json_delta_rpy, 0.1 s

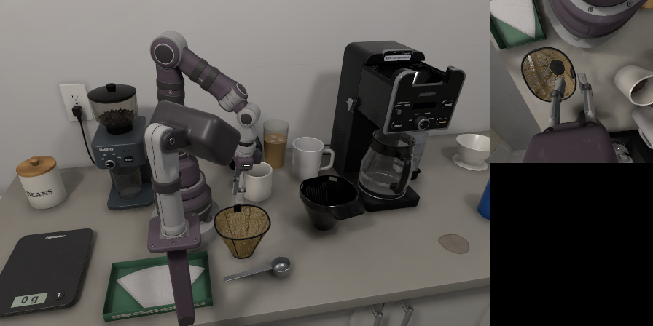R 124 -58 136, -12 -1 -99, -6 100 0, 24. Camera 32 -668 601, 15 84 -53, 98 -17 0

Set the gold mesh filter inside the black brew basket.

{"arm": {"position": {"x": -0.4, "y": 0.0, "z": -5.1}, "rotation": {"roll": 0.0, "pitch": 0.0, "yaw": -0.3}}}
